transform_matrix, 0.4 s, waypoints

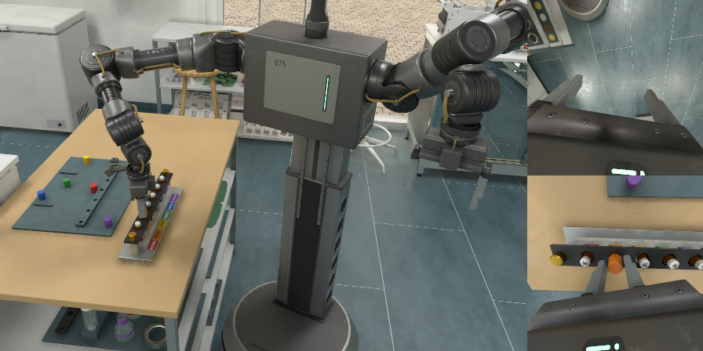R 382 -378 104, -1 0 -100, -80 -60 0, 31. L 436 436 480, 0 0 -100, 0 100 0, 110. Base. Camera 1307 474 990, -77 -37 -52, -46 89 4
right matrix: 0.604 -0.797 -0.005 0.382 -0.797 -0.604 0.002 -0.378 -0.004 0.003 -1.000 0.104; gripper: 0.031
left matrix: -1.000 0.000 0.000 0.436 0.000 1.000 -0.001 0.436 0.000 -0.001 -1.000 0.480; gripper: 0.110
base: 0.000 0.000 0.000

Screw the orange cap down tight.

right matrix: 0.999 -0.040 -0.005 0.382 -0.040 -0.999 -0.004 -0.378 -0.005 0.004 -1.000 0.105; gripper: 0.014
